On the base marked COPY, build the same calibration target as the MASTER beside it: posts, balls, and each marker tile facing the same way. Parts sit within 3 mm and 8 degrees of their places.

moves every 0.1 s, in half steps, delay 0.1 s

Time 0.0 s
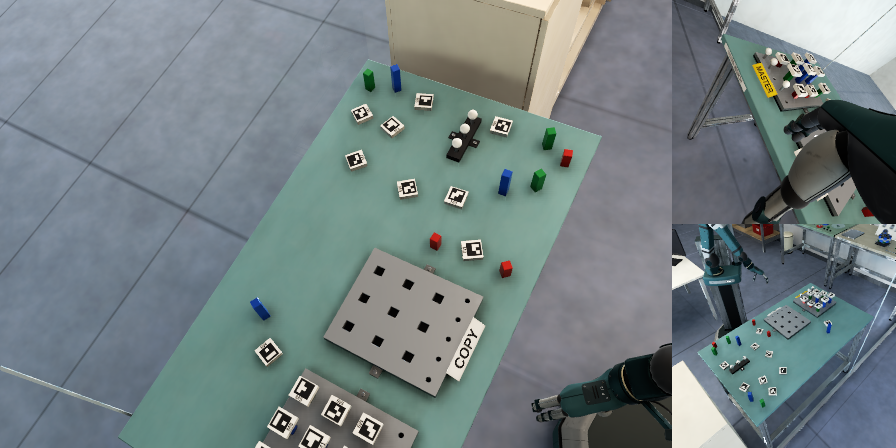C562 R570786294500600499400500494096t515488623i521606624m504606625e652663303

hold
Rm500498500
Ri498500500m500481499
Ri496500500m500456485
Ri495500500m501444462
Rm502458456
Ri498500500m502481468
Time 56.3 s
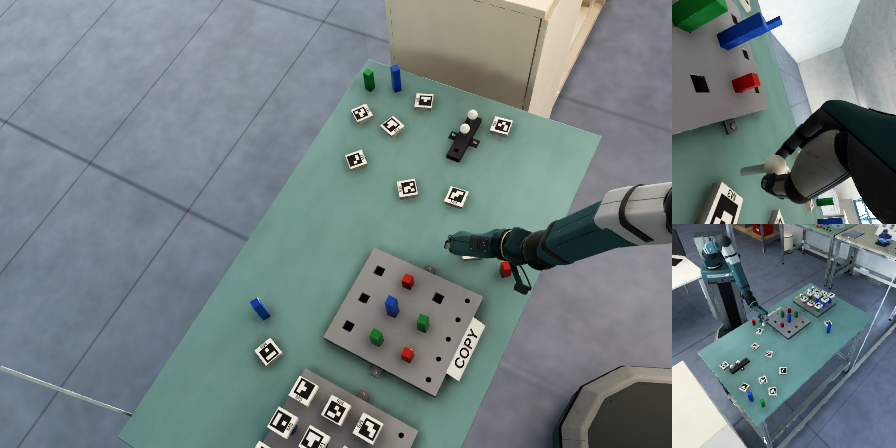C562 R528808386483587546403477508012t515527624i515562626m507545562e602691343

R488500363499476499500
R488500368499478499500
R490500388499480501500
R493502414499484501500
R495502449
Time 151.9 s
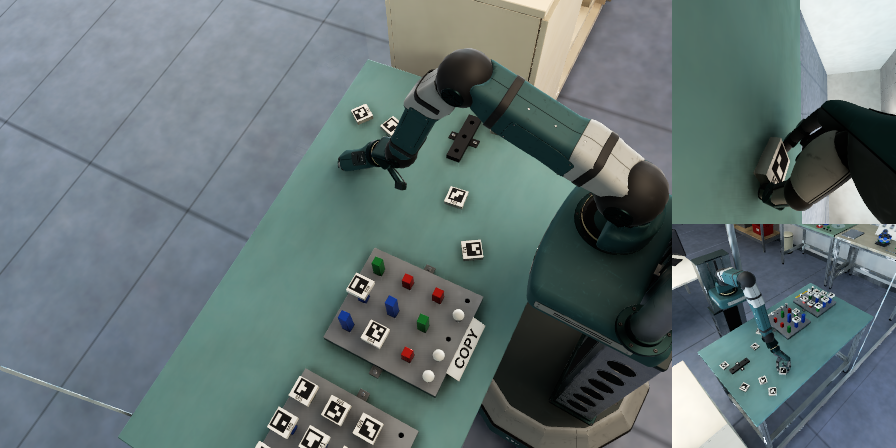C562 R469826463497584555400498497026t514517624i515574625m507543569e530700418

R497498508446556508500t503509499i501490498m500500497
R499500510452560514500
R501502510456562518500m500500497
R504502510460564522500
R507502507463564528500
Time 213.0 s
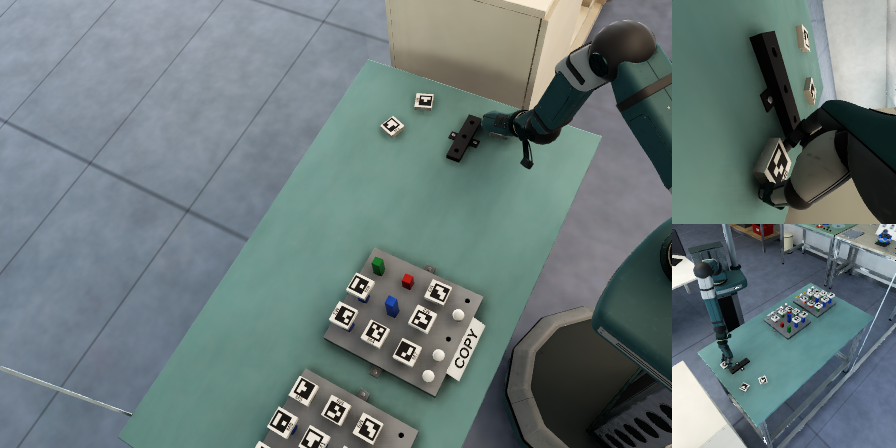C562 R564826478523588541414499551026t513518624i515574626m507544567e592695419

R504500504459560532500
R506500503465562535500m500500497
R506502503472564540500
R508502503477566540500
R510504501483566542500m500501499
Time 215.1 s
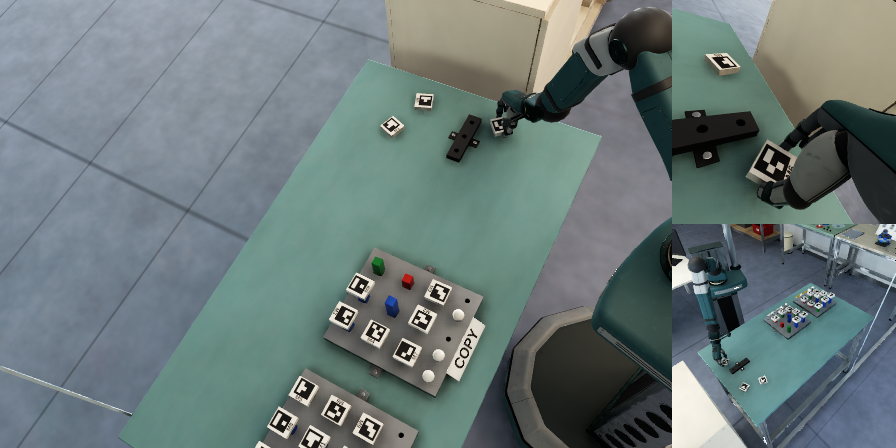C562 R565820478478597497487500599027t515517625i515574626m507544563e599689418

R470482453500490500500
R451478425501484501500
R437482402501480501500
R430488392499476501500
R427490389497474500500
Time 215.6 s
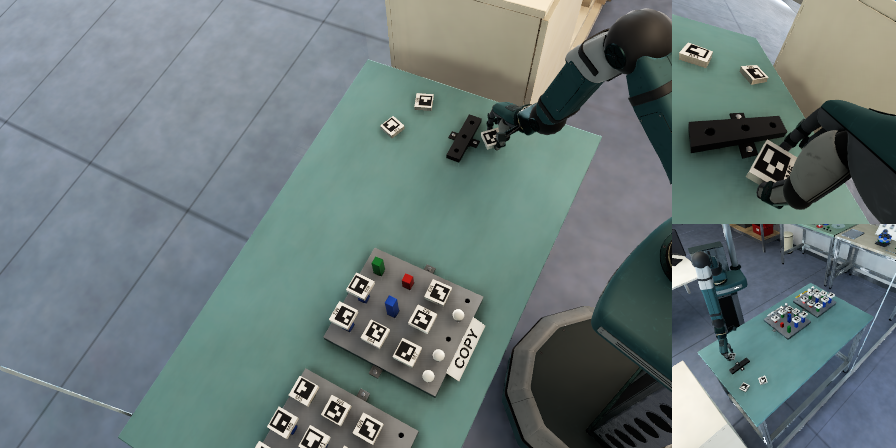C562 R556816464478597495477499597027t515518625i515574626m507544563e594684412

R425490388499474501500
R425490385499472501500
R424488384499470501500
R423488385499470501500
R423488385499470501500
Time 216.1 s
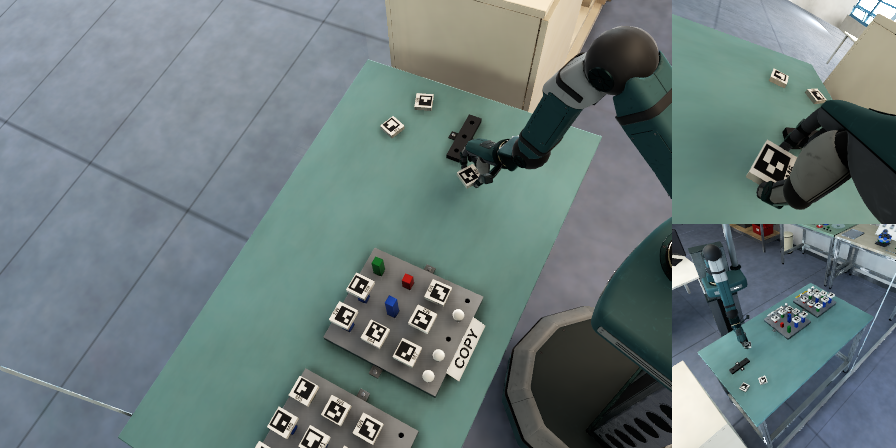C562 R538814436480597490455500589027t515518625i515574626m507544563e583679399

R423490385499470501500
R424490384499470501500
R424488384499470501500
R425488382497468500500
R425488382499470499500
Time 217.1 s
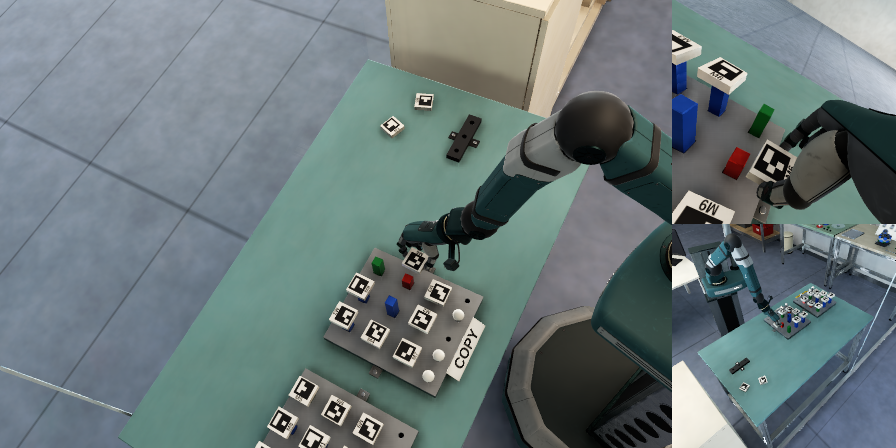C562 R503808380487597480417500555027t515518625i515574626m507544563e567676369

R487498476
hold
hold
hold
hold
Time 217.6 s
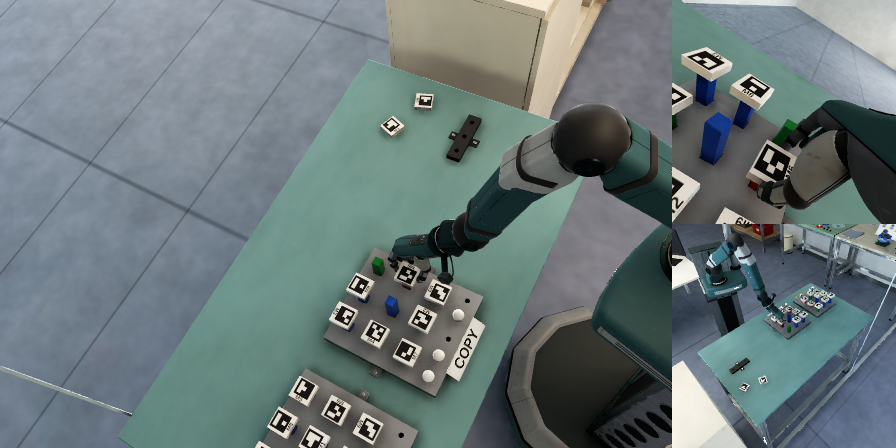C562 R499808374488597479414500551027t515518625i515574626m507544563e566676365

R499508501
R497516500497502500500
R497520500
R500520500500500500500
R501518501
R500516500
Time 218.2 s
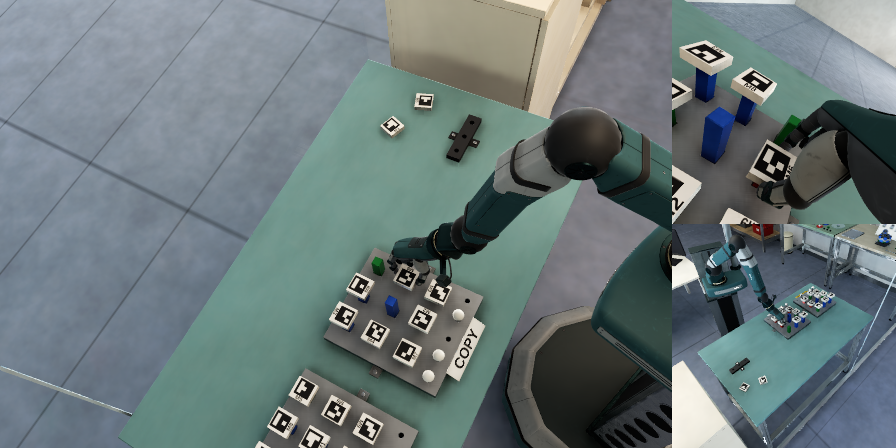C562 R499811374488597478414501551027t515518625i515574626m507544563e564679366

R500512500
hold
hold
Rt501507499i501493499
Rt500502500i500497500
R500500500t500499500i500501500
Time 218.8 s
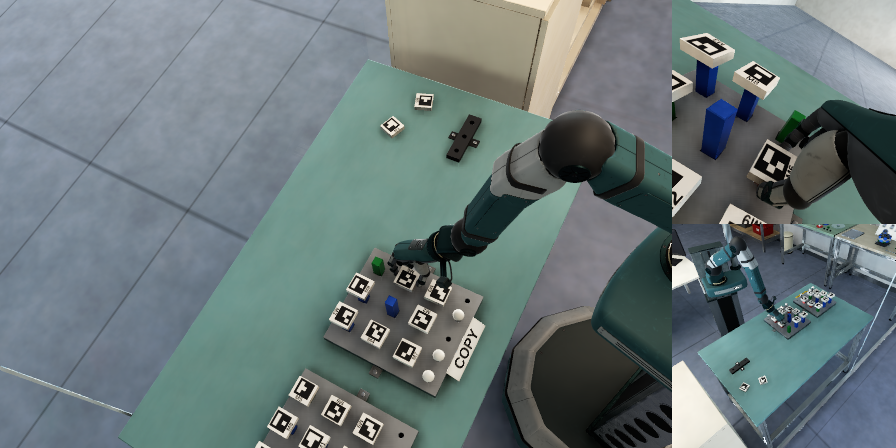C562 R498813374488597479414500551027t515517625i515574626m507544563e562681366

Rt500497500i500503500
Rt500495500i500505500
Rt500491500i500510500m500499505
Rt500495500i500508500m500500506
Ri500504500m500500506
Rm500500506
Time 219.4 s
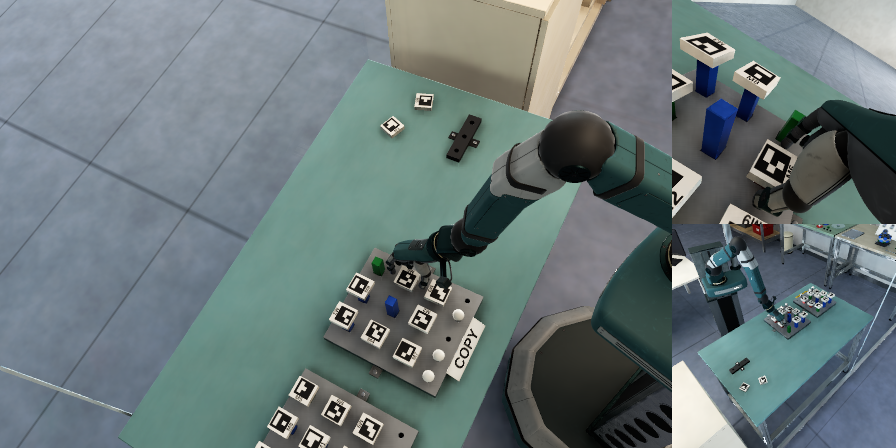C562 R498813374488597479414500551040t515509625i515584626m507544568e562681366

Rm500499505
R500496500
R500482500
R501470507m500500501
R507474535497510503500
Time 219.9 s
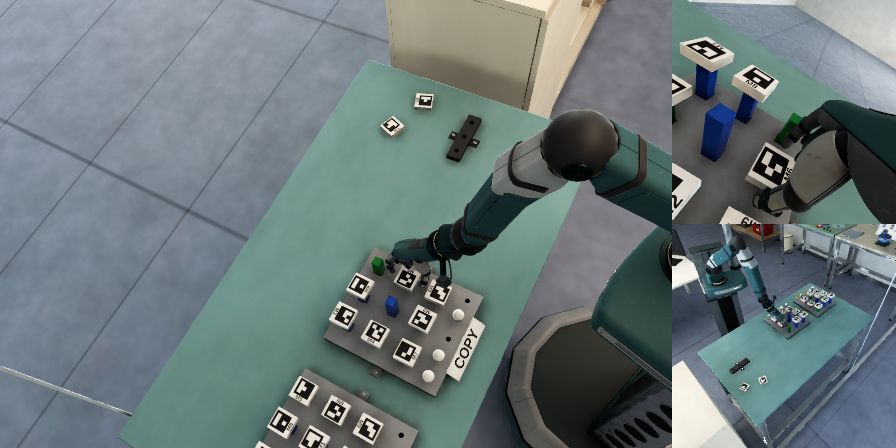C562 R498811374488597479414500551039t515509625i515584626m507543573e563680366

R512484569494522506500
R518500600493532507500
R521508620493538510500
R521514629493540513500
R522514630493540513500
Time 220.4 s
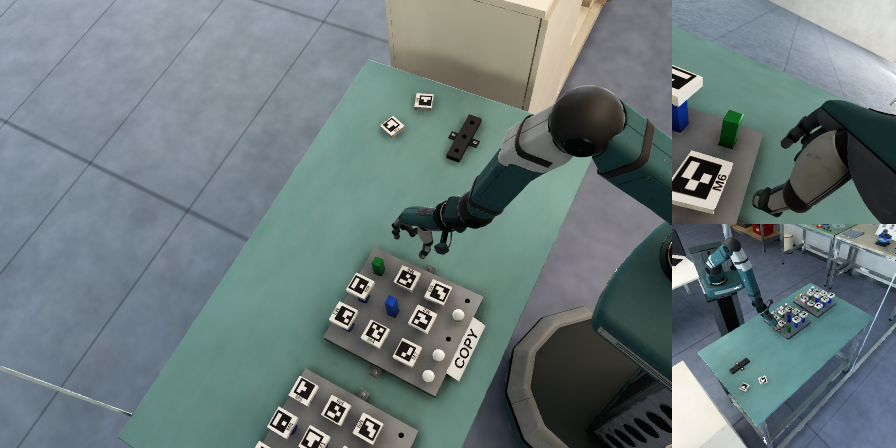C562 R501809395476595478429499571039t515509625i515584626m507543574e567679375

R524514632493540513500
R525514633494538514500
R525516633494538514500
R524516632494536514500
R525514633497536514500
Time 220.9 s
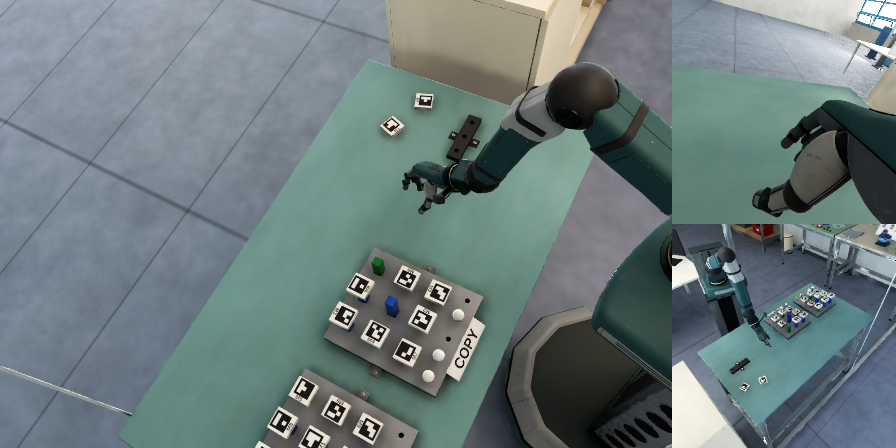C562 R506813428459590483458497590039t515509625i515584626m507543574e569686391

R526514632497534514500
R525514630497532514500
R525514630497532514500
R525516630499530516500
R525516630497530517500
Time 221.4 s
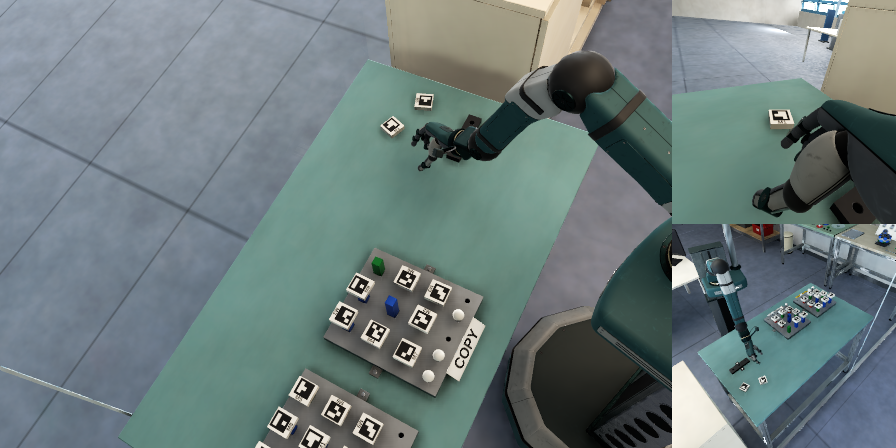C562 R510816461445583494485498599039t515509625i515584626m507543574e574696406

R525516630497530517500
R525514630499528516500
R524514629500526517500
R524514623500524517500
R521516603500520514500
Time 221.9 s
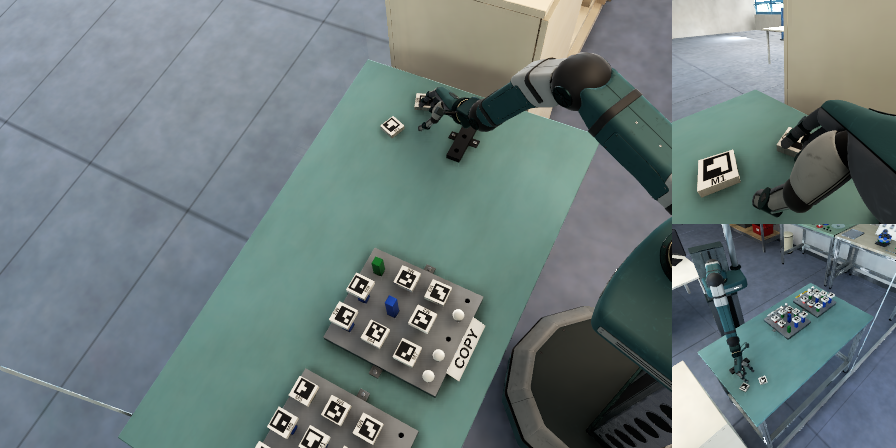C562 R515820493433574507510500600039t515509625i515584626m507543574e580710417

R517516579501514510500
R510510544
R506504517501504501500
R504500504
hold
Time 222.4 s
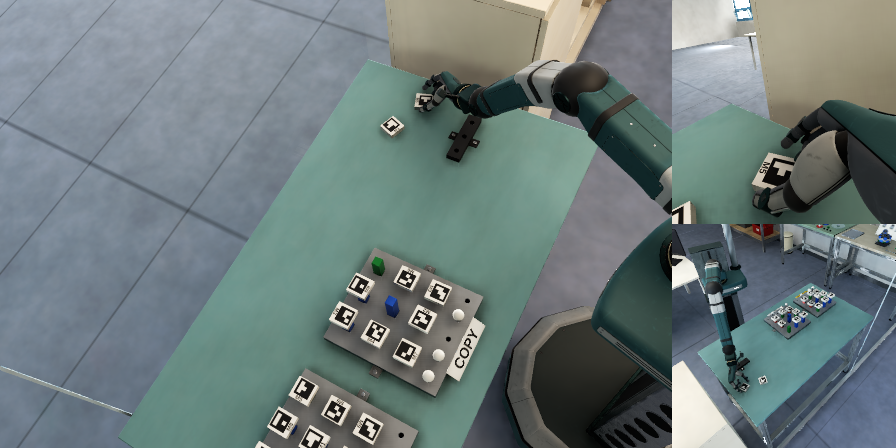C562 R517822507430570513518501598039t515509625i515584626m507543574e583722422

R501500501500500500500
hold
R500504497501500501500t500504500i500496500
R500512497501502504500
R500518497
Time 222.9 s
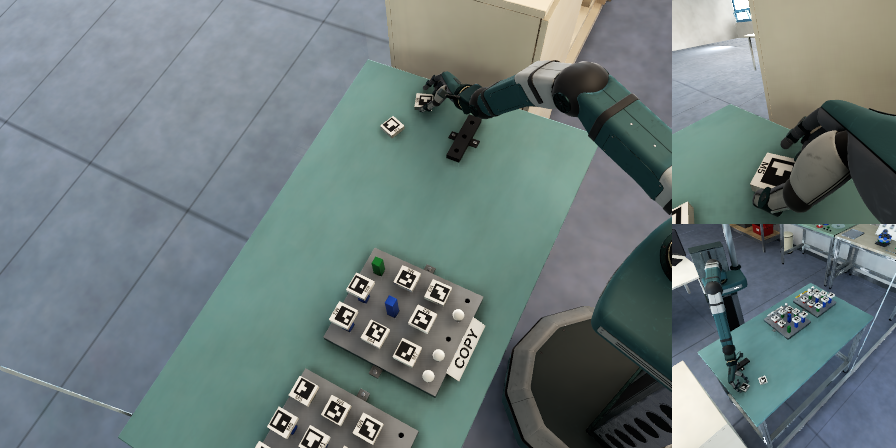C562 R518823507429570513519500598037t515511625i515582626m507543574e583722422

R500518500t500504500i500495500
R500512500i500495500
Rt500503500i500495500
Rt500504500i500494500
Rt499504500i499494500
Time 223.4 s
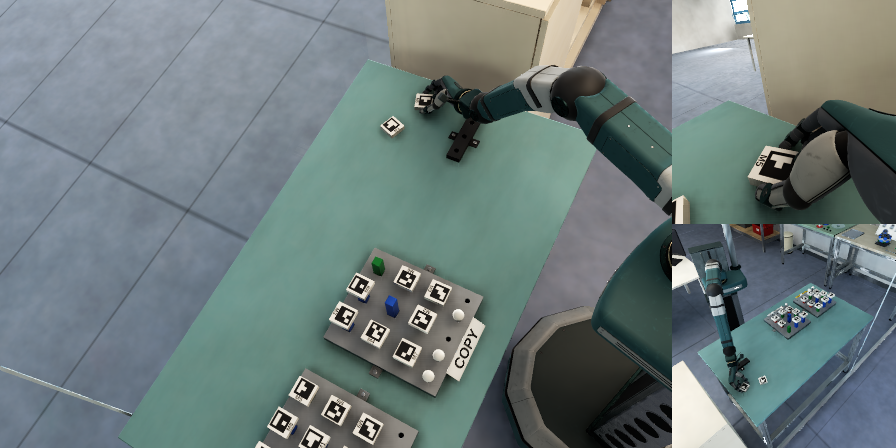C562 R517826507429569514519500598029t516515625i515576626m507543574e583725423

Rt499500500i499498500
Rt500504499i500495498m500500499
R500502500500500500500t500508499i501491498m500500497
Rt500510499i501490498
R497500500500494492500t500510499m500500497
R496498501497486475500m500500497
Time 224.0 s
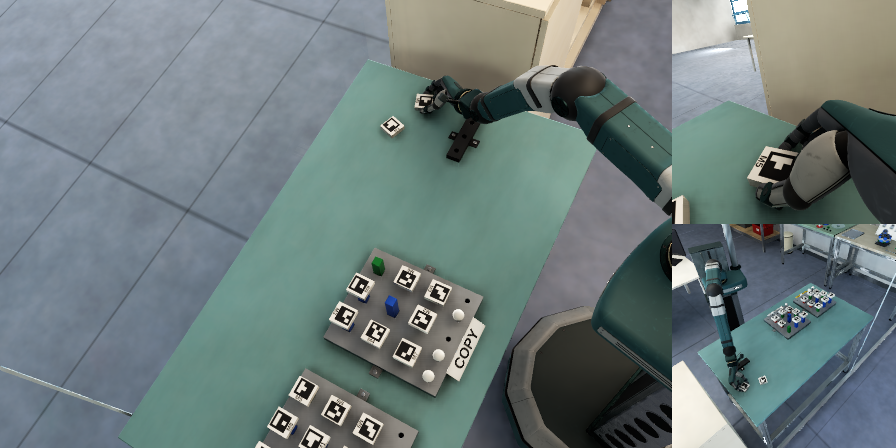C562 R518826507429569514519500598027t516516625i515573625m507543571e583725423

R493498504496474459500i501491499m500500497
R491496506497464449500m500500497
R493498504500456443500
R493498504503450446500t498508499i501492499m500500497
R492500503509446449500t497507499i501493499m500500497
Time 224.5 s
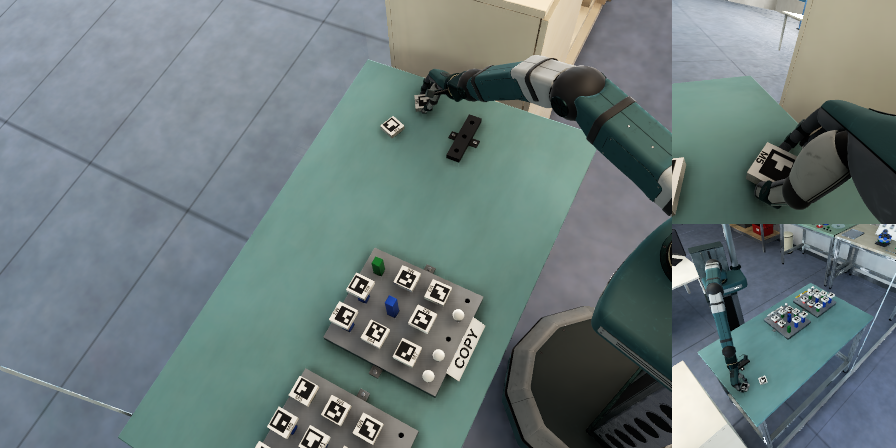C562 R517826507460592497490499599026t518517625i515573626m507543567e582724422

R490500501513444453500t497508499i501492499
R490502499516444459500t497509498i501491498m500501498
R492502497520442463500i501490498
R493502496521448468500m500501498
R493502496518458476500t500510499m500501499
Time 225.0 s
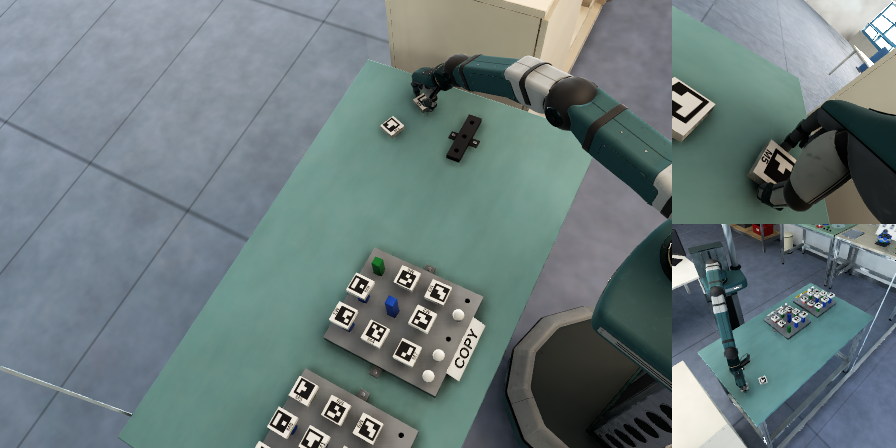C562 R516826507500600500443499582027t515516624i515573625m507544564e580731422

R496494499507482490500t501510499
R500482500493512507500
R504472504483542525500
R508472506477564540500
R510480504479558538500
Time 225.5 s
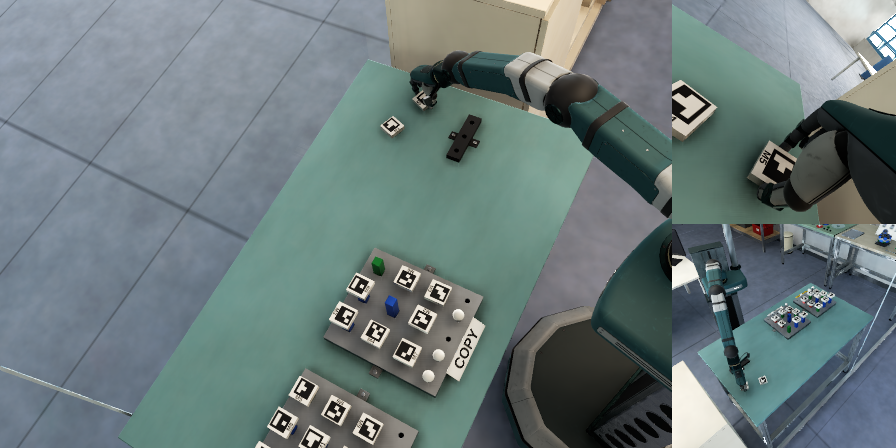C562 R516822507496600498448499586027t515516624i515573625m507545563e580728421

R504492501490532521500
R500498500
hold
hold
R492488469500496500500
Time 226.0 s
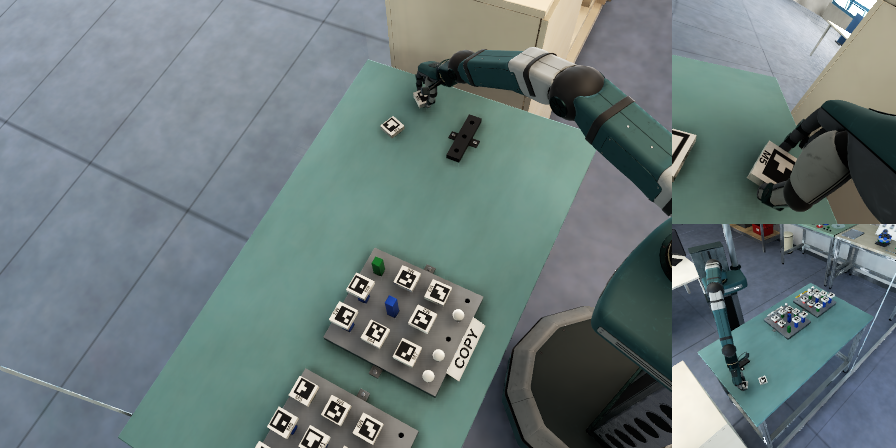C562 R516820507481598494467500595027t515516624i515573625m507545563e581723422

R482476433500492500500
R471472399500488500500
R466480381499484499500
R461484370499482499500t502510499
R461484367499480499500
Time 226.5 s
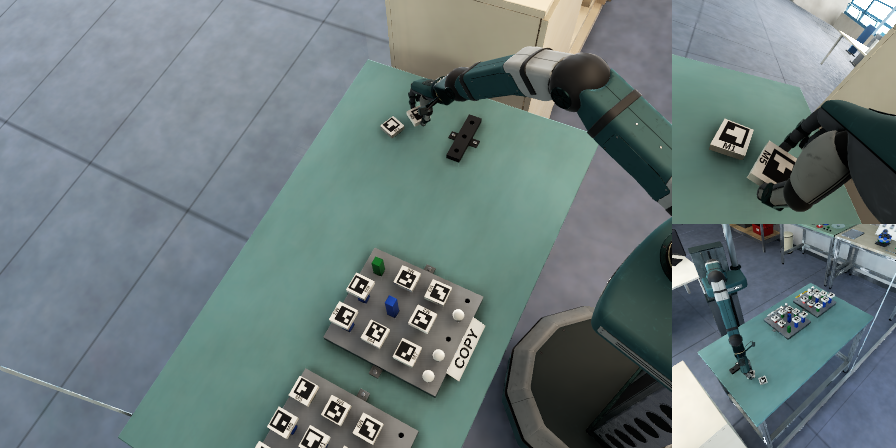C562 R511815485482598492458500591027t515516624i515573625m507545563e578708415

R461484364500480500500
R459484366500480500500
R459486366499480499500
R458486364499478499500
R458484364499478499500
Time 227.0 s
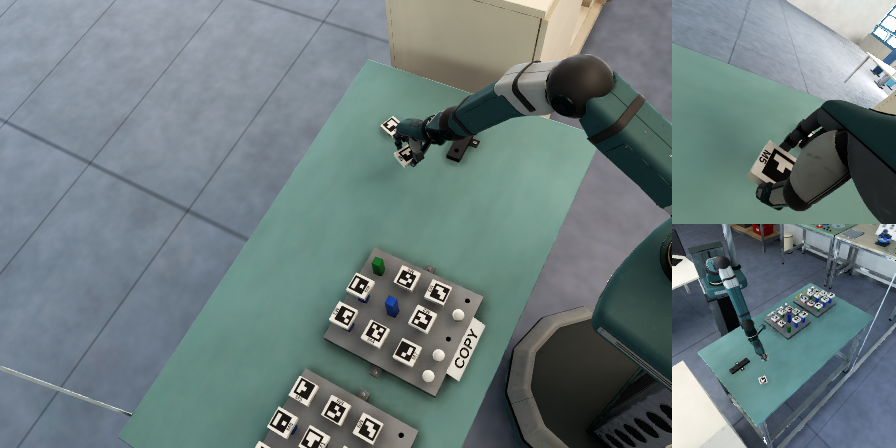C562 R501811452483598489443499582027t516516624i515573625m507545563e572693402

R458484364499476499500
R458484364499476499500
R458484364500476500500
R458484364500474500500
R458484364499474499500
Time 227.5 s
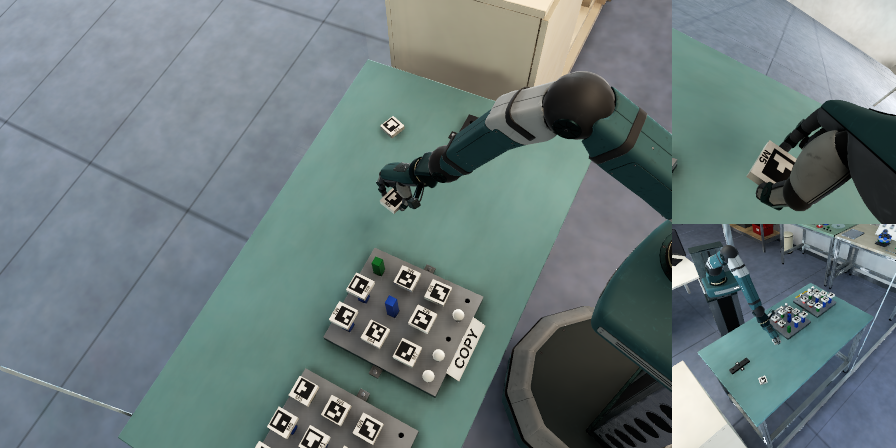C562 R492807418486598486427499568027t516516624i515573625m507545563e567685386

R458484364499474499500
R461484367499476501500
R468486385499478501500
R475488412500484500500
R485494450499490499500
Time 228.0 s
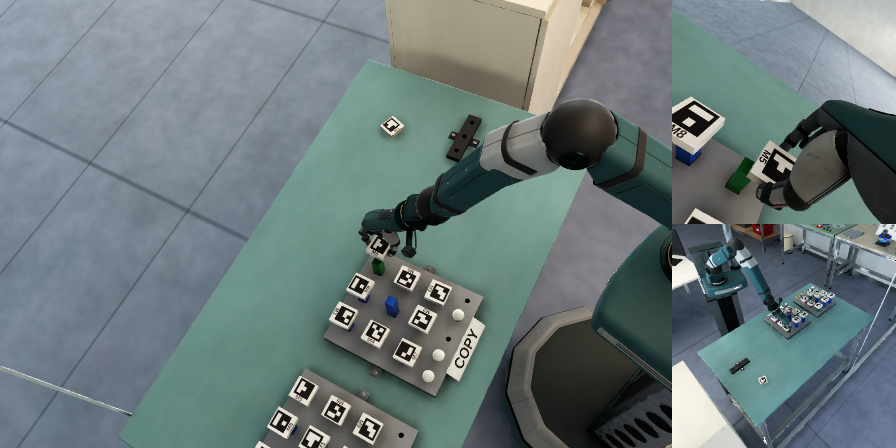C562 R483803387490598483414500551027t516516624i515573625m507545563e564681371

R493498479
hold
hold
hold
hold
R500508500501498501500
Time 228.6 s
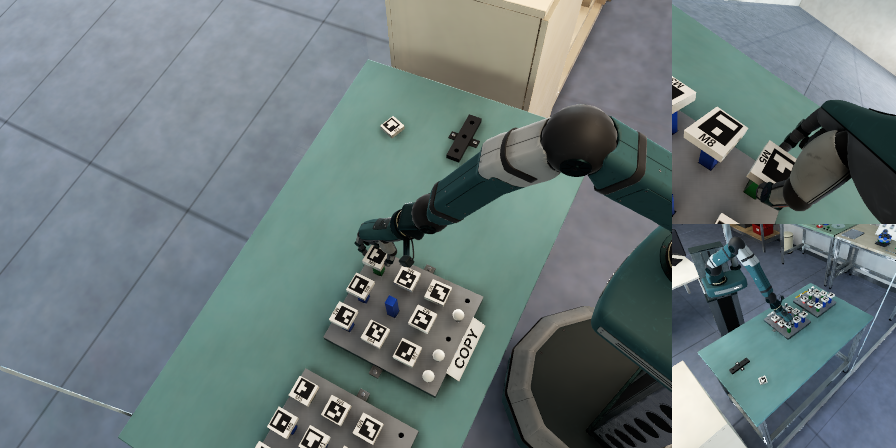C562 R482803383491598483413500549027t516516624i515573625m507545563e563680368

R499514499
R499520499
R500520500
R501520501500498500500
R500516500
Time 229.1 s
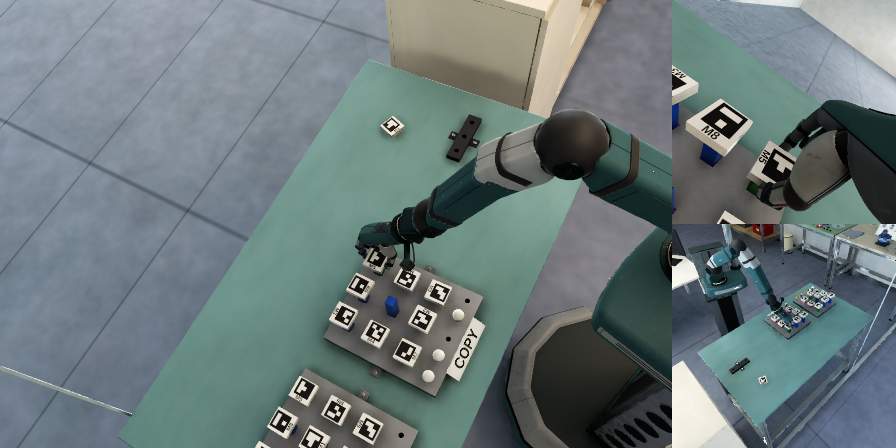C562 R481807383490598483412500548027t516516624i515573625m507545563e562683369

R500510500500498500500
hold
R503504500500500500500
hold
R500502500t500507499i500493499
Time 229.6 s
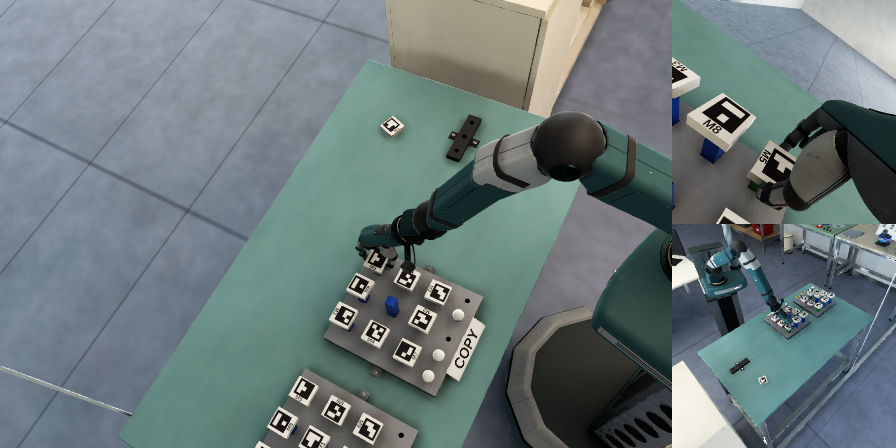C562 R481809383490598484412499547027t516516624i515573625m507545563e561684369

Rt500502500i500498500
Rt500499500i500501500
Rt500497500i500503500
Rt500495500i500505500
R500500500t500492500i500511500m500499505
Rt500496500i500508500m500499506
Rm500500506
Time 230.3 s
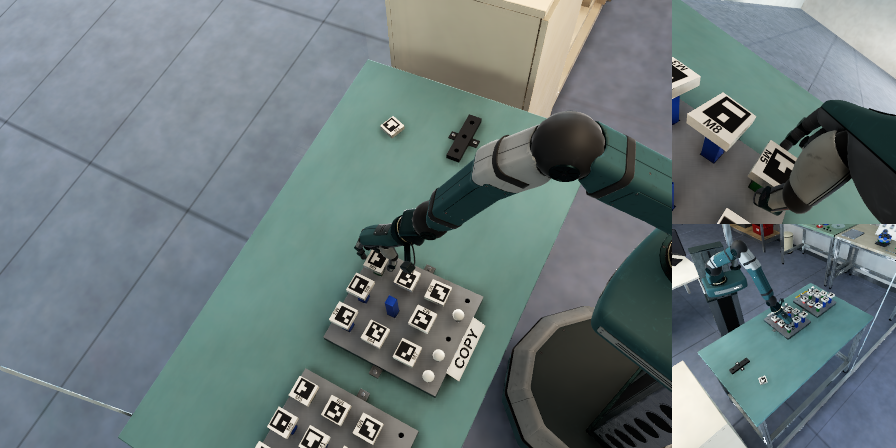C562 R481809383491598484412499547038t516510624i515581626m507544565e560684369

Rm500500506
Rm500499505
R500496500
R500482500m499500502
R503468506t499501500
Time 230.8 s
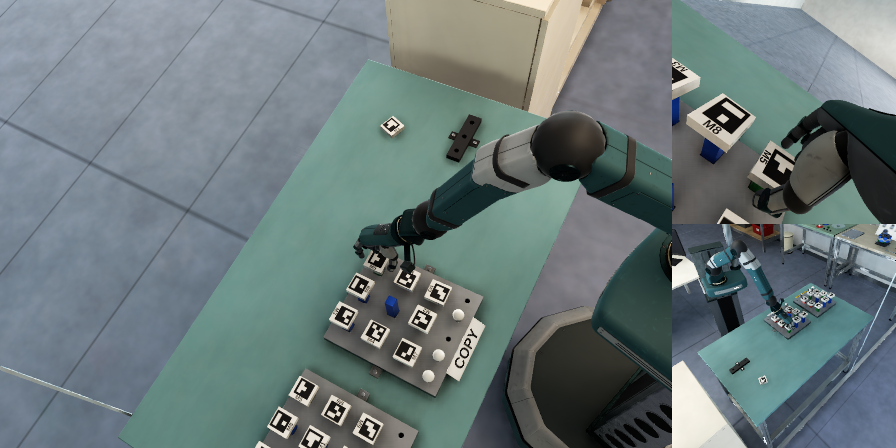C562 R481808383490598484412499547039t516509624i515584625m507543573e561684369

R506470534501504499500
R508484568501510499500
R511504599503514497500
R514516616504516499500
R515522626504516499500
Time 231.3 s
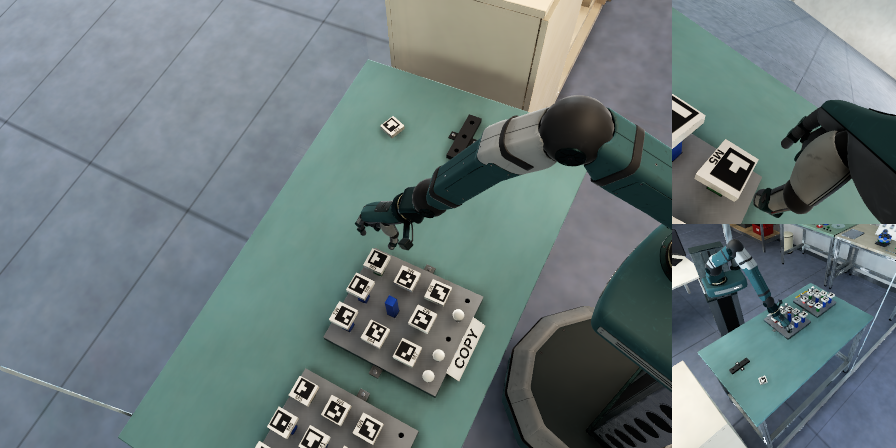C562 R483805398491599486416500554039t515510624i515584625m506544574e564682373

R517524627504516499500
R518524629504516496500
R518522629504516496500
R518522629504514499500
R518522629504514499500
